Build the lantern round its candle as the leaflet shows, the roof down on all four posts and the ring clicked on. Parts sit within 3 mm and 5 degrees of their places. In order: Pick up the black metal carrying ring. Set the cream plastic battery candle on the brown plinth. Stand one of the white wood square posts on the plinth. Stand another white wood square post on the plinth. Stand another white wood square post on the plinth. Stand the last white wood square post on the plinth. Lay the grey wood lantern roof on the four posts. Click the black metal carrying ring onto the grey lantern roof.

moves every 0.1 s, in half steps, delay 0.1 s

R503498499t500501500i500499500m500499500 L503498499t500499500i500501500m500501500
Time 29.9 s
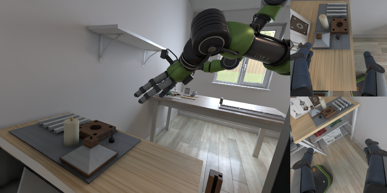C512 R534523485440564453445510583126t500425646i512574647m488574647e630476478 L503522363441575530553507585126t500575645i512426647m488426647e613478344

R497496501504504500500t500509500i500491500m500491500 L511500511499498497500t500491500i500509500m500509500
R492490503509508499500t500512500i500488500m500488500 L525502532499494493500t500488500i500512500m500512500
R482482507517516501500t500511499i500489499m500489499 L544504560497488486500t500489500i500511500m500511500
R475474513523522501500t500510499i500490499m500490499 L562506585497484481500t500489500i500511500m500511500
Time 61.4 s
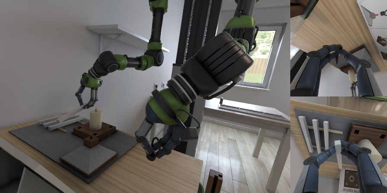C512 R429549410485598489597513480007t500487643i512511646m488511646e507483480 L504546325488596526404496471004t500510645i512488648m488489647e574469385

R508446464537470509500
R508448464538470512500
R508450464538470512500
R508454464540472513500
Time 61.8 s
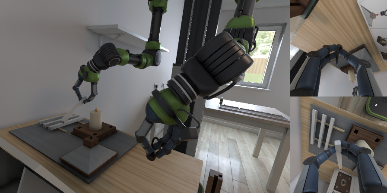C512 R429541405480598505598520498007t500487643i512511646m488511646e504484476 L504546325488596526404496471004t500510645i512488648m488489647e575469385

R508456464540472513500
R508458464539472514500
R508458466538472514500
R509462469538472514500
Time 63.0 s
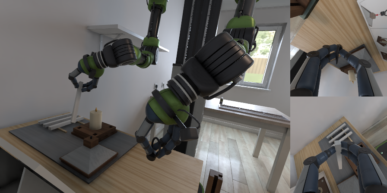C512 R432525391445571544578525557007t500487643i512511646m488511646e499482460 L504546325488596526404496471004t500510645i512488648m488489647e575469385

R508496490540474513500
R508498492543476512500
R506502496543476512500
R506504496543476512500
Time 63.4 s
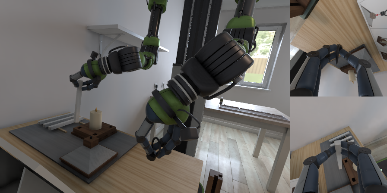C512 R433524389434555551568515572007t500487643i512511646m488511646e500482458 L504546325488596526404496471004t500510645i512488648m488489647e575469385

R505510498541478511500
R507516499537478509500
R504530500529484508500
R504540502517490505500
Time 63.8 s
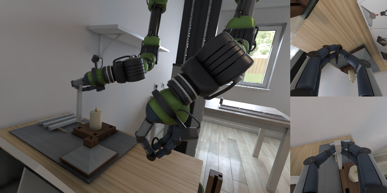C512 R433526389424538552557500582007t500487643i512511646m488511646e501481456 L504546325488596526404496471004t500510645i512488648m488489647e575469385

R501534503
R501520503
hold
R501502503500500500500
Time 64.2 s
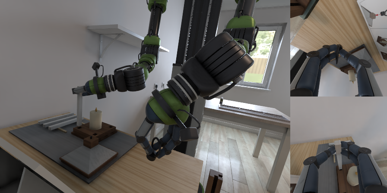C512 R433530389422535552555498583007t500487643i512511646m488511646e501481455 L504546325488596526404496471004t500510645i512488648m488489647e575469385

hold
hold
R502504501502500501500
R503512499
R503516499
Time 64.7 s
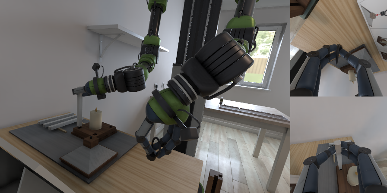C512 R433531389422535552555498583007t500487643i512511646m488511646e500481455 L504546325488596526404496471004t500510645i512488648m488489647e575469385

R502518501
R501520503
R501520503
R501520503
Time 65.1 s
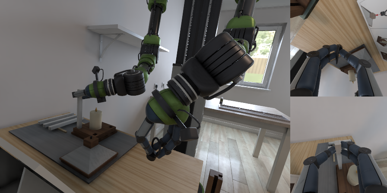C512 R433534389422534553555497583007t500487643i512511646m488511646e500480453 L504546325488596526404496471004t500510645i512488648m488489647e575469385

R502518501
R502514501
hold
hold
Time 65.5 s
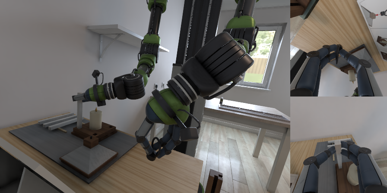C512 R434537389422534553555497583007t500487643i512511646m488511646e500480451 L504546325488596526404496471004t500510645i512488648m488489647e575469385

hold
hold
Rt500514494i500487494m500487494
Rt500501500i500499500m500499500
Rt500499500i500501500m500501500
